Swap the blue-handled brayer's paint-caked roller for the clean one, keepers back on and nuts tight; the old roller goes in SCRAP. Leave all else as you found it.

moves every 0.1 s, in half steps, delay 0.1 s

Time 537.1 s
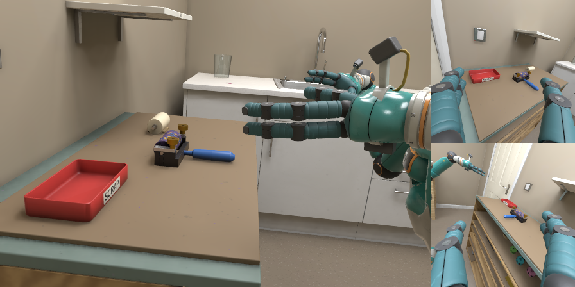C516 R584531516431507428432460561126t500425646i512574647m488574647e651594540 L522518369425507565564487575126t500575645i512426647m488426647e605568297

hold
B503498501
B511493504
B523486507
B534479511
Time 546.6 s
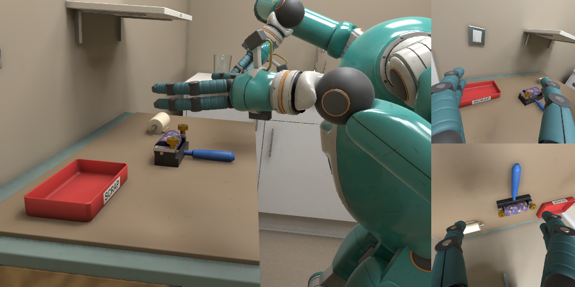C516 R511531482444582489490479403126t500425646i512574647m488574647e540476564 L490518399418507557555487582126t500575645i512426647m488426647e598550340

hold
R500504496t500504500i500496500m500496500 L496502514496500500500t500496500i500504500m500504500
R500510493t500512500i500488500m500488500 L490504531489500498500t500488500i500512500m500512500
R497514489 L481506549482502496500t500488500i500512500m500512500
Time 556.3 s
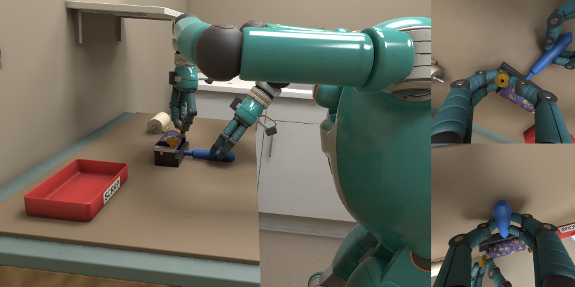C516 R506566464445582488490479403018t500482645i512519647m488515645e528499543 L482554483500600500557500418016t500517645i512484646m488484646e500506411

L501498503500384500500
L501498503500382500500
L501498503499382502500
L501498503499382502500
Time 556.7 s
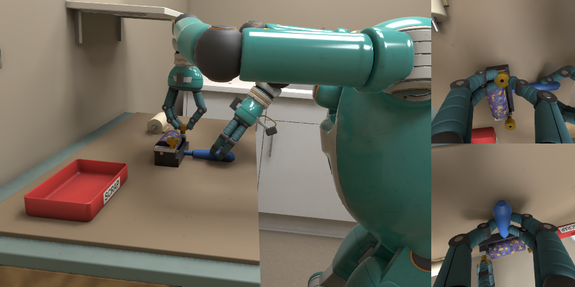C516 R506566464445582488490479403018t500482645i512519647m488515645e528499543 L482554483500600500600500491016t500517645i512484646m488484646e501506412

L499498502499382502500
L499496502500382500500
L499498502500382500500
L499498502499382502500
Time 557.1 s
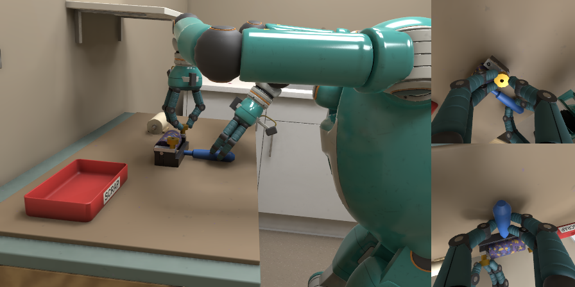C516 R506566464445582488490479403018t500482645i512519647m488515645e528499543 L482554484500600500571500571016t500517644i512484646m488484646e501506412

L500498500499382502500
L500498500500382500500
L498498499500380500500
L498498499499382502500
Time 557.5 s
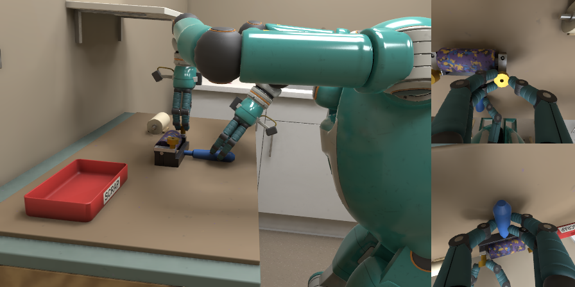C516 R506566464445582488490479403018t500482645i512519647m488515645e528499543 L481554484500600500490500600016t500517644i512483646m488484646e501507412

L500498500499382502500
L500498500500382500500t500483493m500514495e501510503
L500498500500382500500
L500498500499382502500
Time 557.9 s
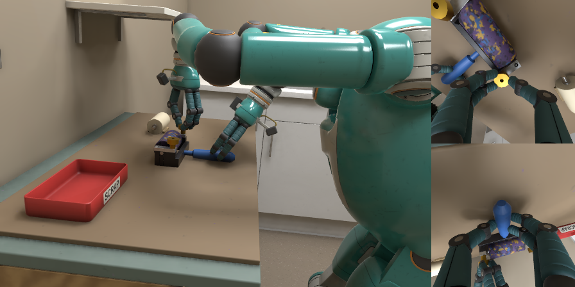C516 R506566464445582488490479403018t500482645i512519647m488515645e528499543 L481554484500600500417500556016t500517645i512483646m488484646e501509413

L501498498499382502500
L501498498500382500500e499492497
L501498498500382500500e499482494
L501498498500382500500t500484493i500513495m500512495
